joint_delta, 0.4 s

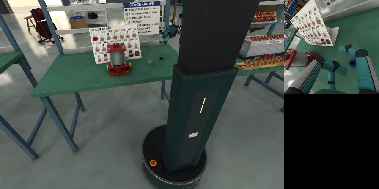R joints 31 20 72 97 -90 75, 576 -31 979, 59 61 -52, -10 -59 -80, 47, tips 0 29 106, 28 16 153, -28 16 153. Torso joints 745. Base. Camera -584 349 1328, 78 -14 -62, -20 -98 -3

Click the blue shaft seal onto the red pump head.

R515486519513588656501t500500499i500500500m500500500 B500500500
